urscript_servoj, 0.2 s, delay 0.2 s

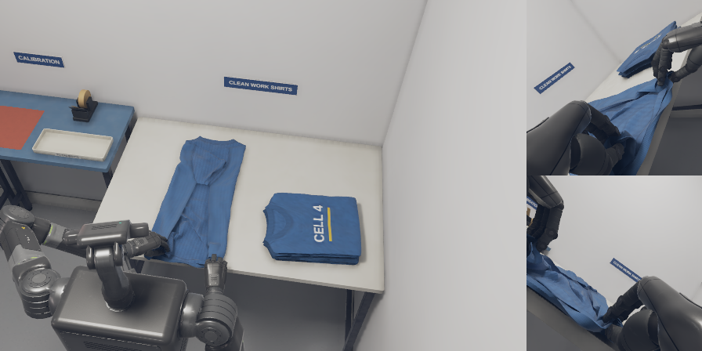R joints -16 20 -29 106 -99 -23 110, 404 -115 826, 77 15 -62, 61 11 79, 0, tips 13 41 123, 23 53 126, 4 56 128, -13 48 122, -28 49 109. L joints 74 44 -123 112 -33 -33 111, 414 65 842, 31 -30 -90, -65 63 -43, 0, tips 17 -46 121, 21 -59 126, 4 -53 124, -13 -50 122, -27 -52 109. Torso joints 350. Base. Camera -537 -375 2444, 65 6 -76, 14 -99 4
servoj([-0.2809, 0.3437, -0.4987, 1.8445, -1.7366, -0.3965, 1.9207]) # right
rq_move(255) # right
set_thumb([0.013, 0.041, 0.123]) # right
set_index([0.023, 0.053, 0.126]) # right
set_middle([0.004, 0.056, 0.128]) # right
set_ring([-0.013, 0.048, 0.122]) # right
set_little([-0.028, 0.049, 0.109]) # right
servoj([1.2946, 0.7716, -2.1465, 1.9625, -0.5833, -0.5784, 1.9293]) # left
rq_move(255) # left
set_thumb([0.017, -0.046, 0.121]) # left
set_index([0.021, -0.059, 0.126]) # left
set_middle([0.004, -0.053, 0.124]) # left
set_ring([-0.013, -0.050, 0.122]) # left
set_little([-0.027, -0.052, 0.109]) # left
set_torso([0.350])
set_base([0.000, 0.000, 0.0000])

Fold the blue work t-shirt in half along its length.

set_thumb([0.018, 0.069, 0.109]) # right
set_index([0.019, 0.034, 0.117]) # right
set_middle([0.005, 0.042, 0.120]) # right
servoj([1.2713, 0.7630, -2.1300, 1.9513, -0.6119, -0.5799, 1.9373]) # left
rq_move(254) # left
set_thumb([0.018, -0.066, 0.111]) # left
set_index([0.020, -0.040, 0.119]) # left
set_middle([0.004, -0.048, 0.121]) # left
set_base([0.000, 0.000, 0.0001])
